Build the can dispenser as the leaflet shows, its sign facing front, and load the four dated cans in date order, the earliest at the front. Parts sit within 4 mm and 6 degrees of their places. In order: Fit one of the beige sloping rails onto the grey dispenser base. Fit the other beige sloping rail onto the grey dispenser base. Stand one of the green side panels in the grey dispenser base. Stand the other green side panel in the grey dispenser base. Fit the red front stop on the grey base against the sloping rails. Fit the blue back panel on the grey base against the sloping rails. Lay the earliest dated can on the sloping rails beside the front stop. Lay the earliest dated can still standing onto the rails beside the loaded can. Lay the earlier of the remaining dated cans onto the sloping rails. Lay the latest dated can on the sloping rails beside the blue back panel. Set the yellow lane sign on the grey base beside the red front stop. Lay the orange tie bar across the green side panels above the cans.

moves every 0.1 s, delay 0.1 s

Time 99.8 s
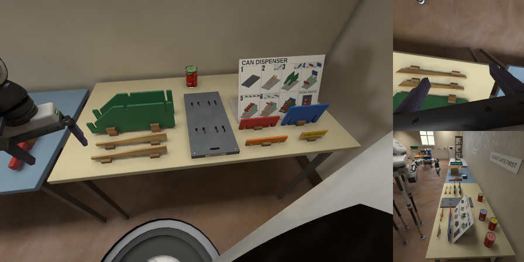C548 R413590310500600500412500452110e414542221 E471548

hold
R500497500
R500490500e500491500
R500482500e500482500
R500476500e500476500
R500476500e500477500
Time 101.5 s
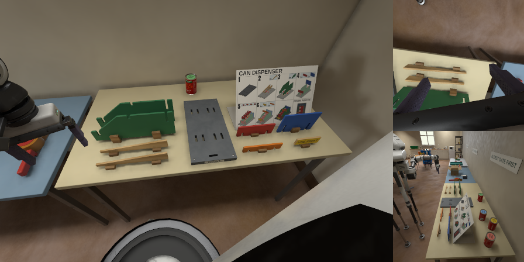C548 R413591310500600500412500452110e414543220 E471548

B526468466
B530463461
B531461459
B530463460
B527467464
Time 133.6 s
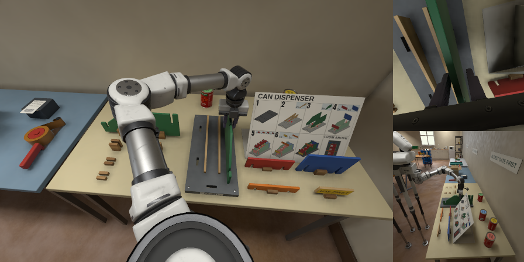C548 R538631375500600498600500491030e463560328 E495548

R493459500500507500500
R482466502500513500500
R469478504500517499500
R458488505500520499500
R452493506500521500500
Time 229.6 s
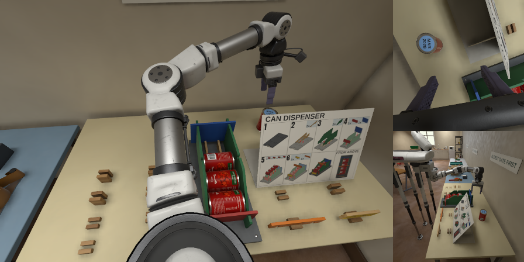C548 R571595380520598495494496400080e484554333 E495548

R541520536500503487500
R539528534500502486500
R534538529501502486500
R528546524501503486500
R520551517501503486500
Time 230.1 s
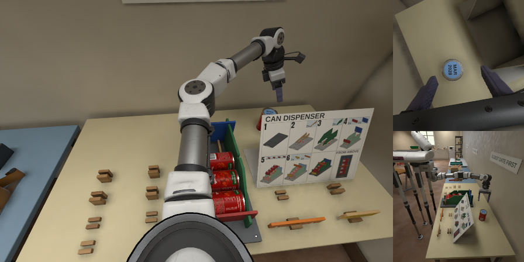C548 R589605395539592492489497401080e503566337 E495548

R514552511500502487500
R507545506500501490500
R503535503500501493500
R501519501
hold
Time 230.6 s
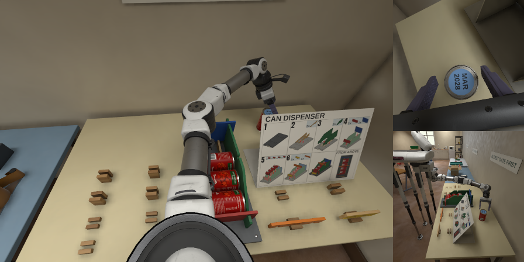C548 R595629400556582490484499401080e505583337 E495548

hold
R500500500
hold
R500507500501500499512
R499519500
R499531500501500499500
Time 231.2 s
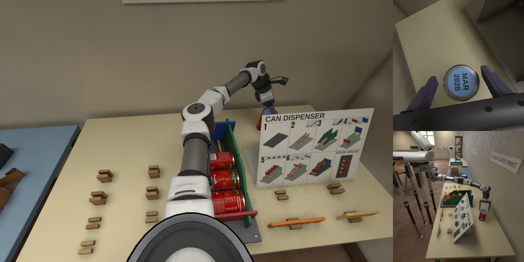C548 R595632401557582491484500401080e504585337 E495548

R500537500
R500536500
R500529500
R500518501
hold
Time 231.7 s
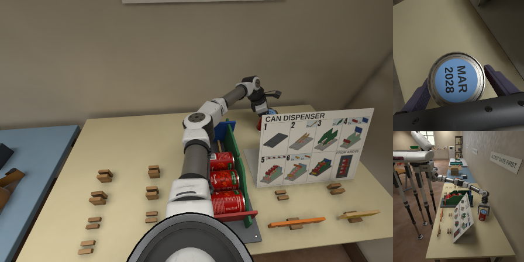C548 R595647400557581491484501401092e505593336 E495548

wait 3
R500500500500500500460
R500500500500500500460
R500500500500500500460
hold
R500500500500500500460
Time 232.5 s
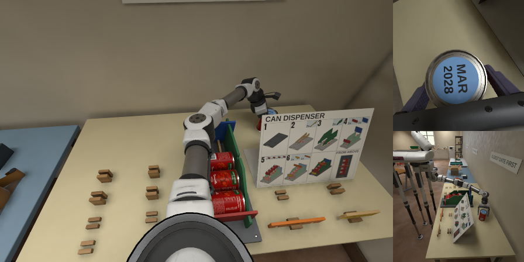C548 R595649401557581491484501401088e505594336 E495548

R500500500500500500460
R500498500500500500490
R499489500500500500490
R496478501500499500490
R481473505500496500500
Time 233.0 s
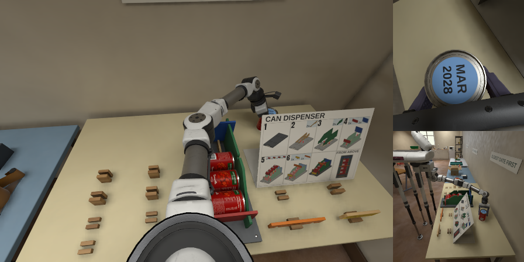C548 R595648400557582491484501401075e505594336 E495548

R464477509500494500500
R452489512500493500500
R450497513500493499500
R449503512500494500500
R449503513500494500500
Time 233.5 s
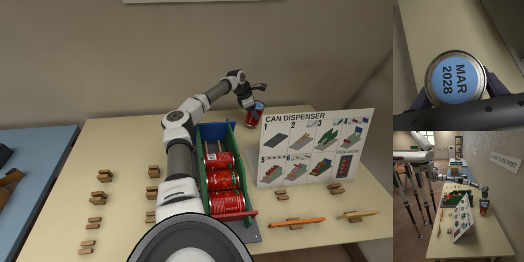C548 R576640405558581498495501400075e489591335 E495548

R449503512500494500500
R449503513500494500500
R450503512500494500500
R452503512499494499500
R460502510499495499500
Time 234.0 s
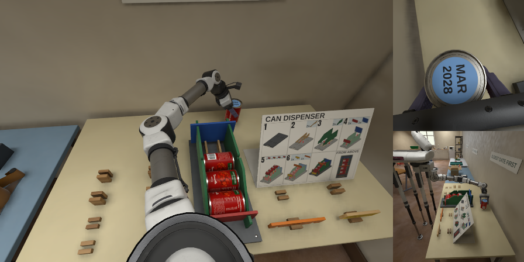C548 R550642412558582504505501400075e473593331 E495548

R470501507500496500500
R484500503
hold
hold
hold
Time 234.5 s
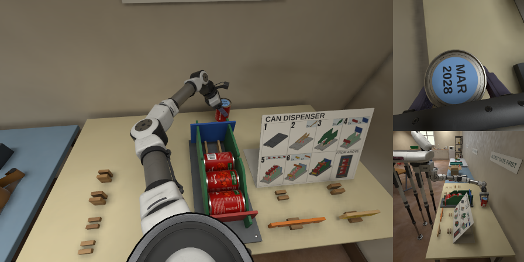C548 R540643414558581506510500400075e467594329 E495548

R501505499500500499500
R501511499500500498500
R501514498
R500510499500499499500
R500505499
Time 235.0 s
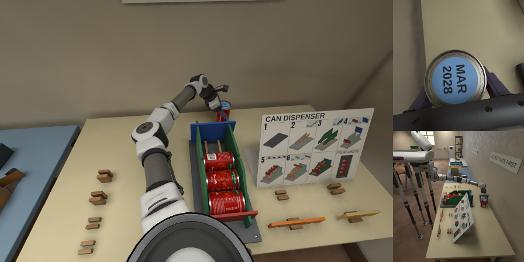C548 R540648414559580506510500400075e468596329 E495548

R499501500
hold
hold
R500502500500500500513
hold
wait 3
